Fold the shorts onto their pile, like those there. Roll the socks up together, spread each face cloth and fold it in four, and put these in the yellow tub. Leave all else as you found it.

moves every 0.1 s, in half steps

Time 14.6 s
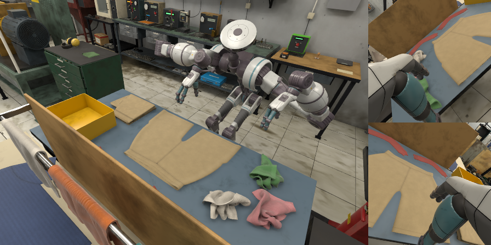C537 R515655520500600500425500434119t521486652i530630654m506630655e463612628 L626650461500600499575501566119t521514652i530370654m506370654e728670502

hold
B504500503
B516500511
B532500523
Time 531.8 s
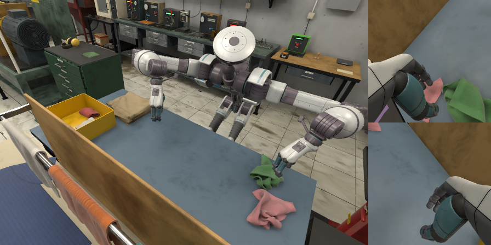C537 R476655469502598519488519403047t522524653i530591655m506591655e427618587 L621664391510599505589489545047t521475653i530409655m506409654e728634462

R609504469497482500500e509488431 L527502496
R609506469499482499500e511490426 L528502497500498497500e507504510
R606506469499484499500e516490421 L527500496501498496500
R607508468499486499500e518488422 L527504496
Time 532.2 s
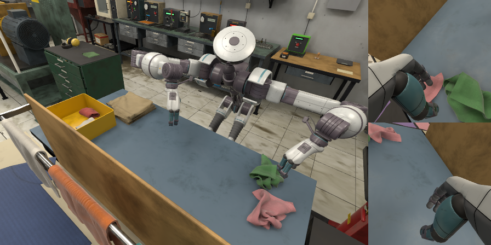C537 R498657463499598518500518402047t522524653i530591655m506591655e430616572 L626664390511599506588488546047t521475653i530409655m506409654e730635464

R606506467499486499500 L528502494503498497500
R606508467499486499500 L528502494501498499500
R606508467499486499500 L528502494500496497500
R606510467499488499500e536488412 L528504494501496496500
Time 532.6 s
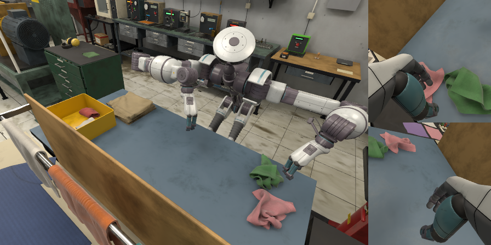C537 R516658457498598517508517402047t522524653i530591655m506591655e435614554 L631664389512599507587486547047t521475653i530409655m506409654e731635466

R604512465500488500500e540488411 L528504494
R604512465500488500500e546488411 L528504491501498499500
R607516465499488499500e550492412 L530504493501498499500
R606516467499488499500 L527504493503498497500
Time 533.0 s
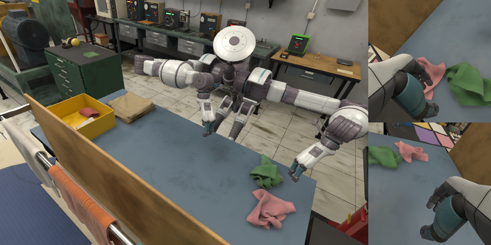C537 R540660449497598517518517403047t522524653i530591655m506591655e444611536 L638665388514599508586484549047t521475653i530409655m506409654e733634468

R604516465499488499500 L525502494501498496500
R603514464499490499500 L527502493
R603518464499490499500e569500416 L528504494500498497500
R603518464500490500500e571494422 L527504493501498499500
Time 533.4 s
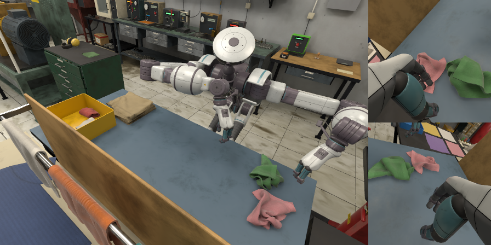C537 R558663443496598517524517405047t522524653i530591655m506591655e457611518 L643666386516598509585482550047t521475653i530409655m506409654e734635470

R593516468500490500500 L523504494501498499500
R578518472499492499500 L520506494503498497500
R555510478 L514504497
R537506486499498499500 L507500499
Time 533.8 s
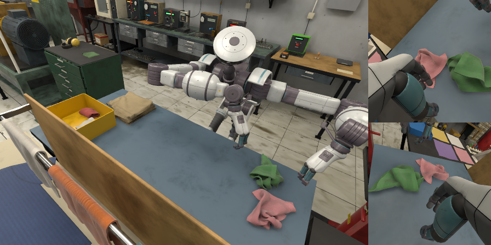C537 R577667436495598517530518406047t522524653i530591655m506591655e468611506 L648667385517598511584480551047t521475653i530409655m506409654e734634471

R518504496 L503500500
R507502499
R500500500 L500500500
hold
